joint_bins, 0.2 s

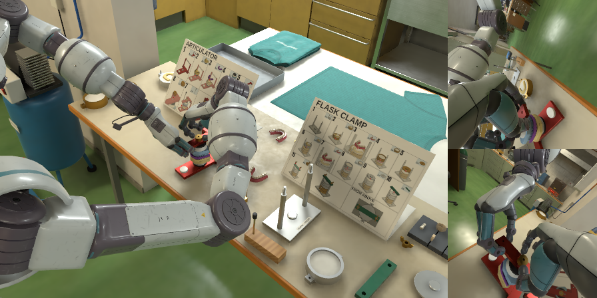R joints 79 16 -54 76 87 -85 -57, 730 81 124, -1 2 -100, -28 96 2, 14, tips 20 33 133, 31 80 135, 8 56 88. L joints 122 50 -127 119 52 -16 -11, 656 83 122, 58 -4 -81, 7 100 0, 26, tips 22 -34 153, 29 -81 155, 6 -81 155. Torso joints 511. Base. Camera -7 -818 1051, 53 55 -64, 72 -69 0

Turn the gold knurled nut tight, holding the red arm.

128 128 128 128 128 128 128 15 122 131 128 132 125 128 128 128 128 128 128 128 128 128 128 128 25 128 128 128 128 128 128 128 128 128 128 128 128 128
